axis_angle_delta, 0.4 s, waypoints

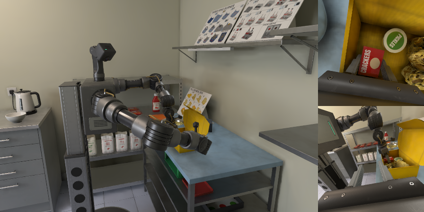R 475 -243 1023, -19 98 -10, 98 19 1, 44. L 542 55 872, 26 2 -97, 7 -100 0, 54. Base. Camera 99 -1309 1479, 23 94 -25, 97 -24 -1

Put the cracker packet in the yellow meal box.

right position: 0.0 0.0 0.0
left position: 0.0 0.1 0.1; rotation: -0.80 0.38 0.46 0.1; gripper: 6.9
base: 0.0 0.0 0.0
